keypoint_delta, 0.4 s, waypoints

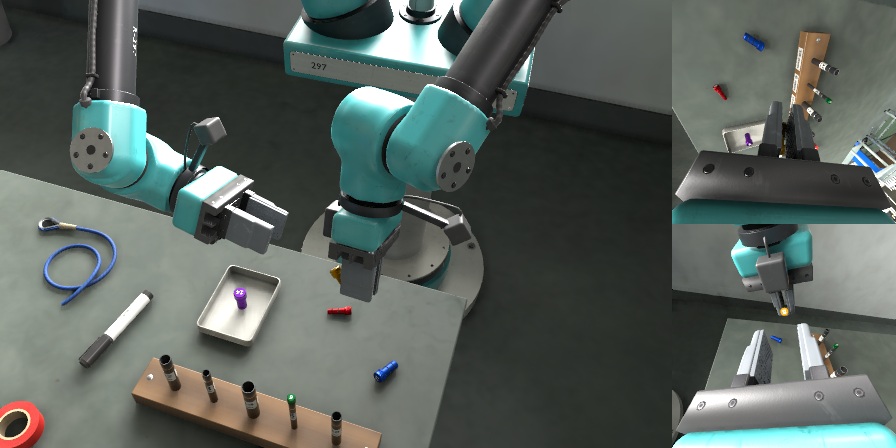R -81 586 503, 89 16 -43, -34 -38 -86, 32. L 29 617 444, -10 92 -39, -39 -40 -83, 9. Camera 788, 0 75 66, 100 0 0

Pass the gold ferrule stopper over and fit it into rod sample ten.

R546511476501499504503496504 L510488503489503510479496496
